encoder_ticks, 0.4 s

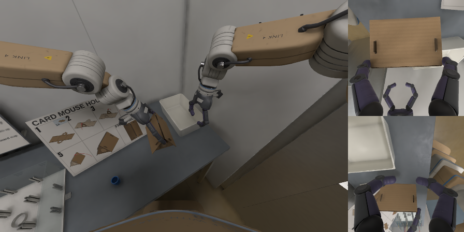R joints 117 4 -122 77 -58 36 -34, 443 -97 216, -5 13 -99, -94 -34 0, 40, tips 0 -29 130, 0 28 130. L joints 112 25 -114 109 -42 6 17, 414 67 210, 16 -44 -88, 94 34 0, 126, tips 0 86 139, 0 -85 140. Torso joints 537. Base. Camera 100 0 607, 68 -1 -73, -1 -100 0
3375,2099,658,2927,1385,2457,1665,40,0,-29,130,0,28,130,3326,2327,747,3283,1567,2120,2245,126,0,86,139,0,-85,140,537,0,0,2048

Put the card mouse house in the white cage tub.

3375,2099,658,2928,1385,2456,1665,40,0,-28,130,0,28,130,3332,2329,748,3260,1562,2142,2230,126,0,83,141,0,-81,142,537,0,0,2048
